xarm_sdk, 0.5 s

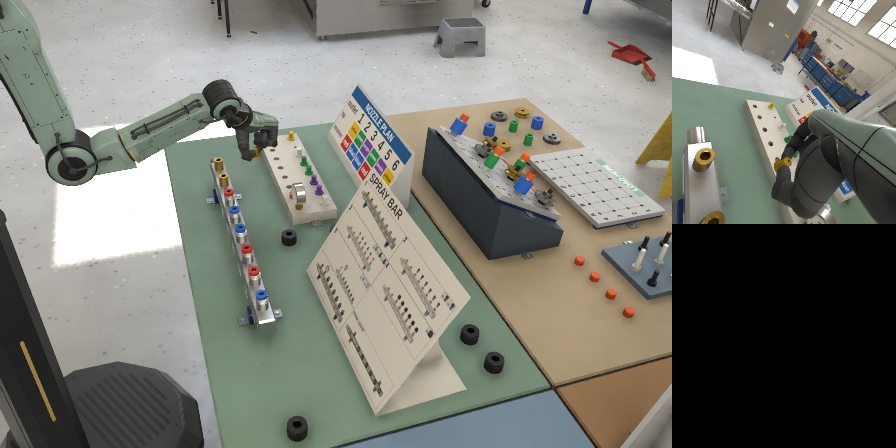R 561 -119 133, 7 1 -100, 98 19 7, 1, tips 22 40 128, 25 67 130, 8 54 75, -14 52 67. Base. Camera -339 -1176 977, 60 52 -61, 67 -74 3
arm.set_servo_cartesian([560.9, -119.5, 133.5, 175.8, 0.1, 100.8])
arm.set_gripper_position(10)
arm.move_thumb(21.7, 40.2, 128.1)
arm.move_index(24.6, 67.3, 130.5)
arm.move_middle(8.3, 53.9, 75.3)
arm.move_ring(-13.6, 52.0, 66.9)
base.move(0.0, 0.0, 0.0)

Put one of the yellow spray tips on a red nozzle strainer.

arm.set_servo_cartesian([456.1, -157.9, 153.6, 176.3, -0.2, 109.8])
arm.set_gripper_position(0)
arm.move_thumb(22.4, 47.5, 125.6)
arm.move_index(25.9, 60.6, 126.6)
arm.move_middle(8.3, 53.5, 76.0)
arm.move_ring(-13.5, 52.1, 66.9)
base.move(-0.1, 0.0, 0.0)
